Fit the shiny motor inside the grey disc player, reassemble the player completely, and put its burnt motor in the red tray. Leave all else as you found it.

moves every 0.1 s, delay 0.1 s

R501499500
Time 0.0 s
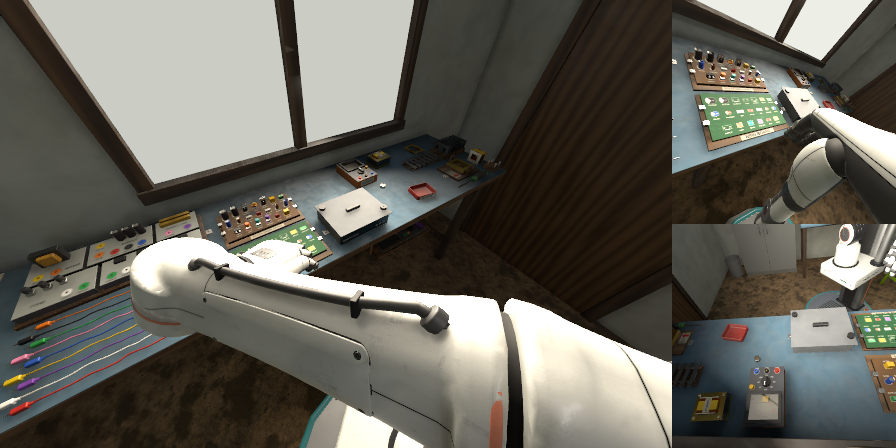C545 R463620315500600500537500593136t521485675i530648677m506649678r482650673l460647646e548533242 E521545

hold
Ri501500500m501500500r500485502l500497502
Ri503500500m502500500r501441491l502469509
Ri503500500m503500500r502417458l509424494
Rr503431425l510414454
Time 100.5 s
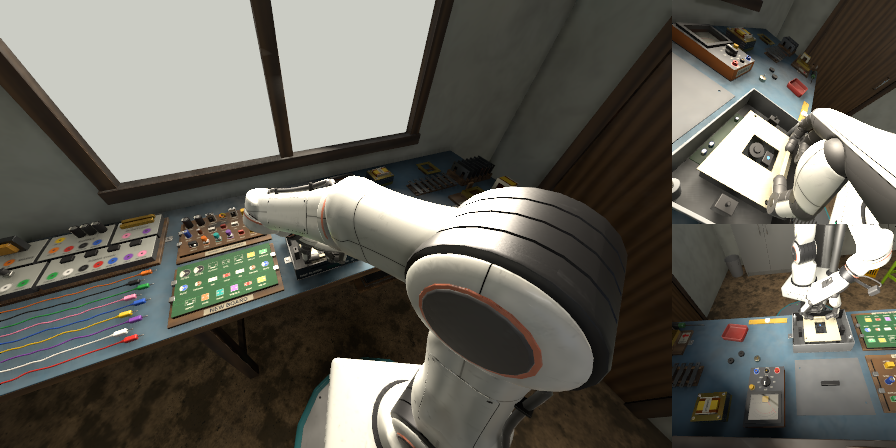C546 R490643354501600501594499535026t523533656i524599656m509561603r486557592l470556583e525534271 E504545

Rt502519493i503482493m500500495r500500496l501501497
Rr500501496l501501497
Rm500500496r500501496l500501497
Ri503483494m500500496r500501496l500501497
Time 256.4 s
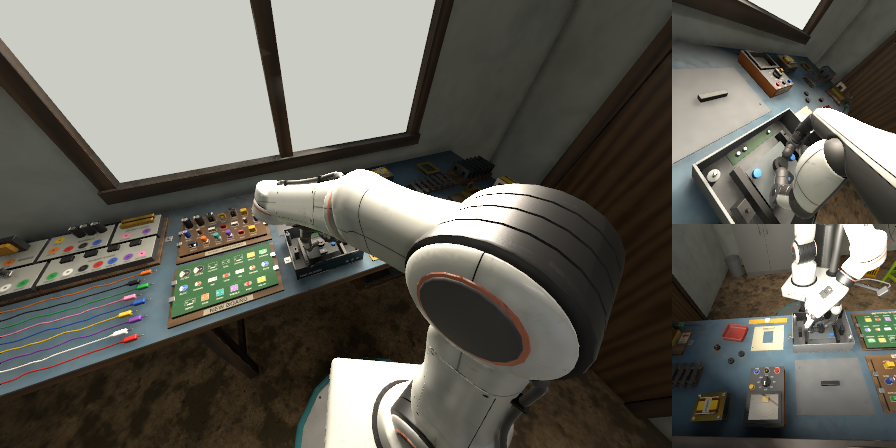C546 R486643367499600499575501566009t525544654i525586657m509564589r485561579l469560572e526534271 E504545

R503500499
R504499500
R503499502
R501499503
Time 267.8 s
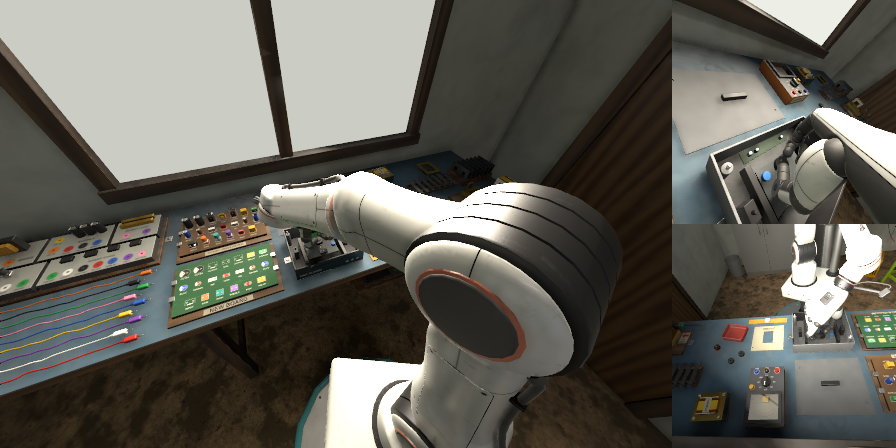C546 R483646371500600500563500578001t524552653i525587656m509561598r486557587l470557578e526535272 E504545

Rt501503499i501496499m500500498r500500498
R502500500t500501500i500499500m500500501r501500501l501500501
R502499501t500499500i500501500r500500503l501500502
Rt500498500i500502500m500500502r500500502
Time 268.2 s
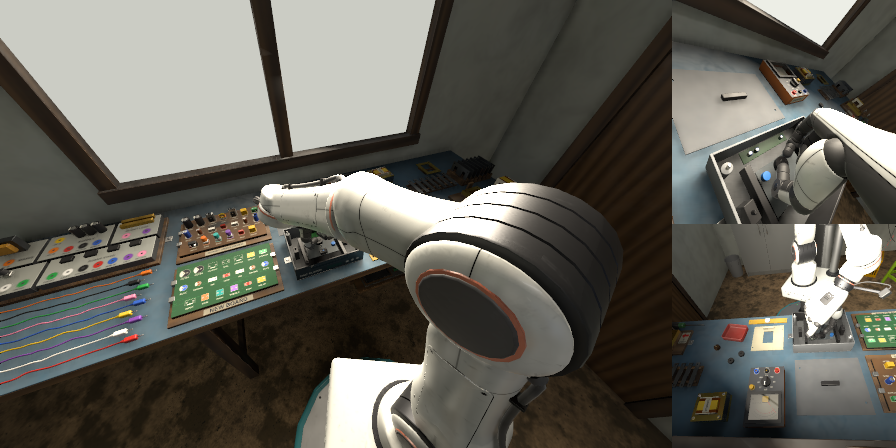C546 R483645372500600500563500578001t525551653i525587656m509561595r487557585l470557576e526535272 E504545

Rt500497500i500503500
Rt500497500i500503500
Rt500491501i499506500m500500503r500500502l500499502
Ri499504500m500500505r500500503
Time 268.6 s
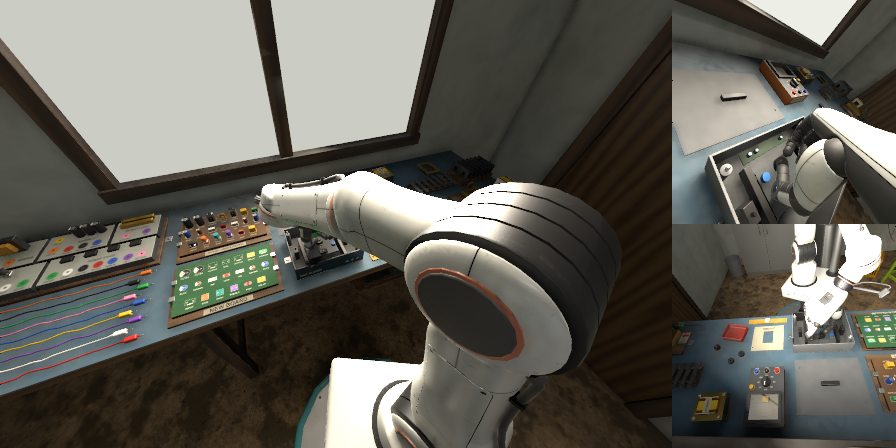C546 R483645372500600500563500578005t524549653i525590656m509561597r487557587l470557578e526535272 E504545

Rt499492502i499502500m500501506l500499502
Rt500495501m500501505r499500503l500500502
Rt500496501r499500503l500500502
Rt500497500m500500502r499500503l500500502
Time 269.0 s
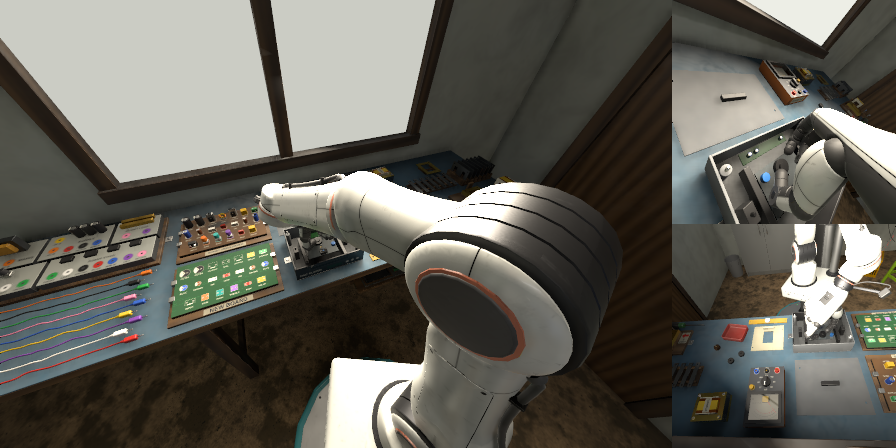C546 R483645372500600500563500578016t524540654i524594656m509561603r487557590l470556581e526535272 E504545

Rr500500503l500500503
hold
Rt500499501
Rt500500501
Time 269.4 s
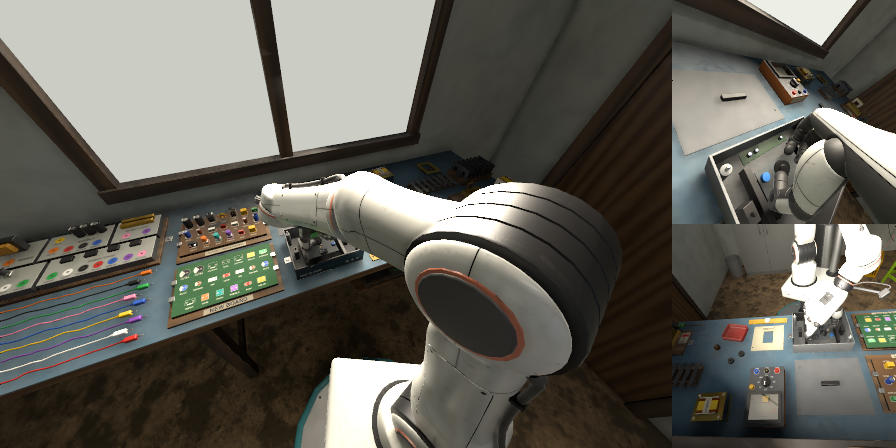C546 R483645372500600500563500578019t524538654i524594656m509561605r486557594l469556584e526535272 E504545

Rl501499500
Rt500501500
Rt500502500
R501500499
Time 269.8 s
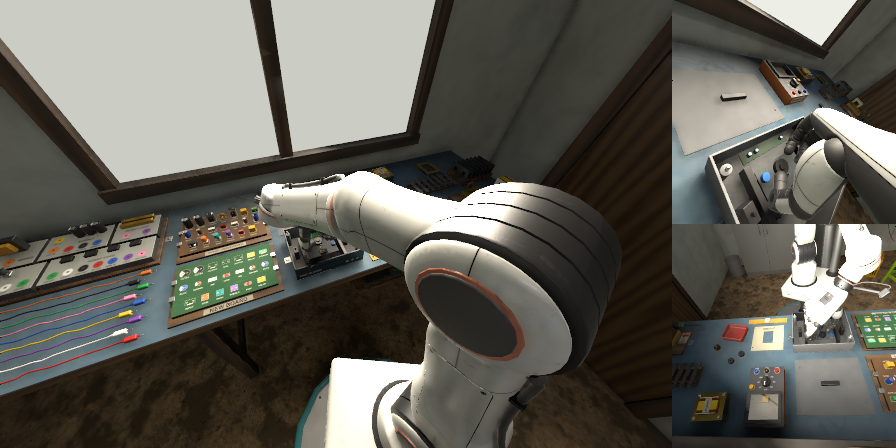C546 R483645372500600500563500578019t524538655i524594656m509561605r486557594l470555584e526535272 E504545

R501500496
R501501495
R500501497
R500501499
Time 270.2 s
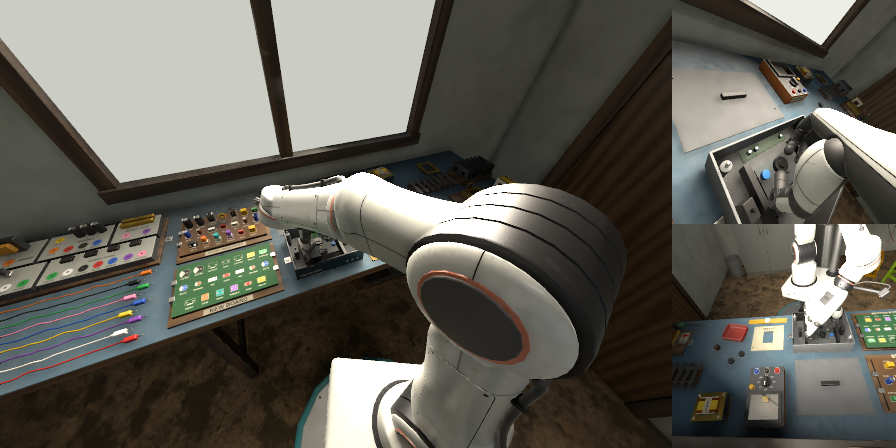C546 R483646371500600500563500578017t524539655i524594656m509561605r486557594l470555584e526534272 E504545

hold
R501500500
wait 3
Rt500504499i500495500
hold
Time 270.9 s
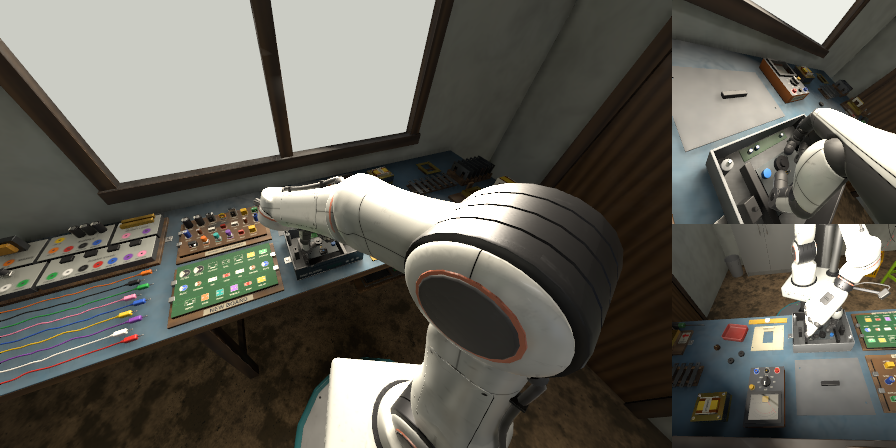C546 R483647371500600500563500578017t524539655i524594656m509561605r486557594l470555584e526535272 E504545

Rt500504500
Ri500495500
Rt500502500
Rt500499500i500495500
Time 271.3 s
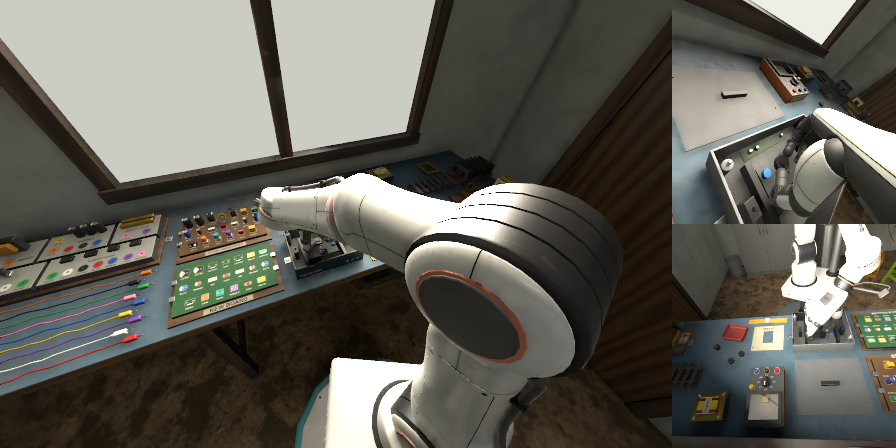C546 R483647371500600500563500578011t524543655i525589657m509561605r486557594l470555584e526534272 E504545

Rt500500499i500499499r500500499
Rt501502498i501498498m500500497r500501497l500501497
Rm500500496r500500496
Rt501505499i501496499m500500495r500500496l501501496
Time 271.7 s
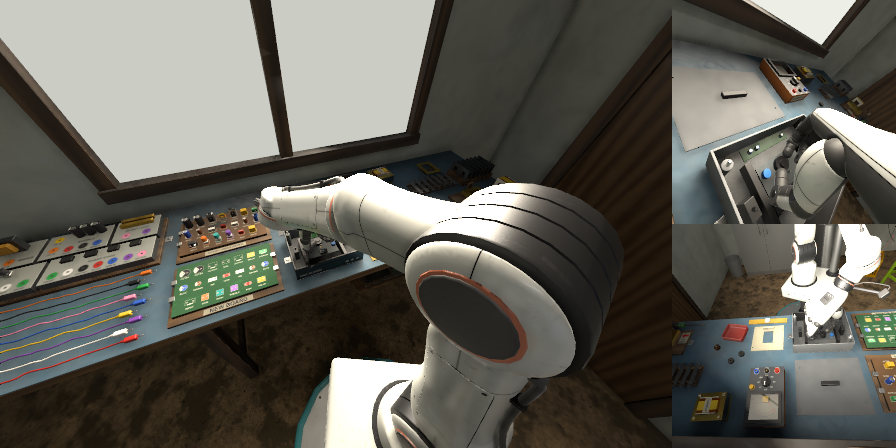C546 R483646371500600500563500578010t524543654i525587656m509561604r486557593l470555583e526534272 E504545

Rt500504500m500500496r500500496l501501497
Rm500501497r500501497
Rm500501498r500501497l500500498
Ri500497499l500500499
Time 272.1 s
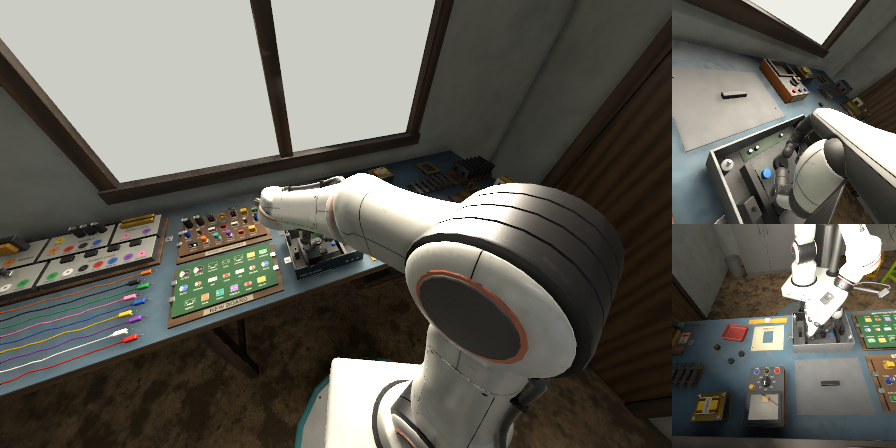C546 R483646371500600500563500578009t524544654i526586656m509562598r486557588l470557579e526534272 E504545

Rm500500499r499501499
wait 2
Rt500502499i500498499
Rt500501500i500499500
Rt500499500i500501500
Rt500498500i500502500
Rt500497500i500503500
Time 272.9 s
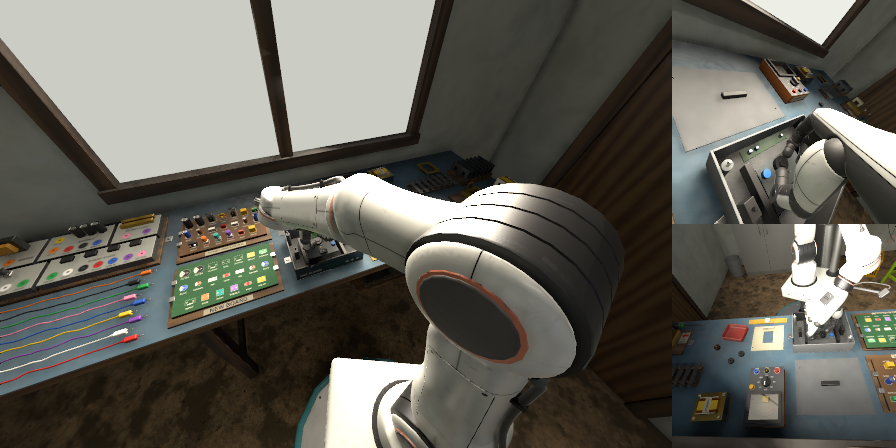C546 R483646371500600500563500578010t524544654i525587656m509562597r486558586l469557578e526534272 E504545

Rt500497500i500503500
Rt500497500i500503500
Rt500499500i499503500m500500504r500500503l500500502
Rm500500506
Rt500501500m500500506r500500503l500500502
